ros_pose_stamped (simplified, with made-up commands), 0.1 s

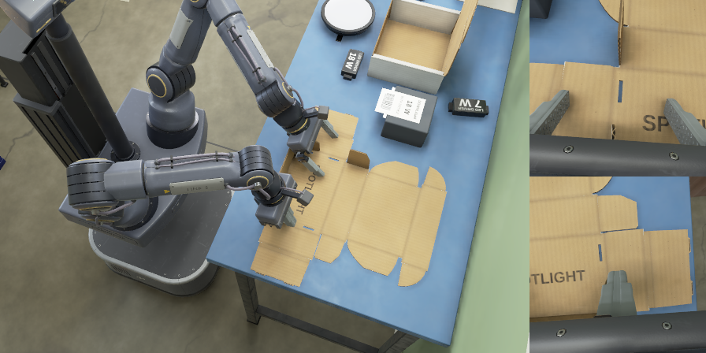R 539 -129 85, 34 0 -94, 0 -100 0, 0. L 555 106 18, 62 1 -78, 1 -100 0, 110. Base. Camera 675 -559 1197, -19 41 -89, 93 36 -3
right_pose: {position: {x: 0.5389, y: -0.1286, z: 0.0849}, orientation: {x: 0.985, y: 0.002, z: 0.172, w: 0.000}}
right_gripper: {position: 0.0000}
left_pose: {position: {x: 0.5545, y: 0.1058, z: 0.0184}, orientation: {x: -0.944, y: -0.003, z: -0.329, w: 0.003}}
left_gripper: {position: 0.1095}
base: {forward: 0.0000, left: 0.0000, turn_left: 0.000}

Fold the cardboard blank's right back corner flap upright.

right_pose: {position: {x: 0.5700, y: -0.1507, z: 0.0811}, orientation: {x: 0.985, y: 0.002, z: 0.173, w: 0.000}}
left_pose: {position: {x: 0.5536, y: 0.1063, z: 0.0055}, orientation: {x: -0.944, y: -0.001, z: -0.331, w: 0.012}}
left_gripper: {position: 0.1100}
base: {forward: -0.0001, left: 0.0000, turn_left: 0.000}
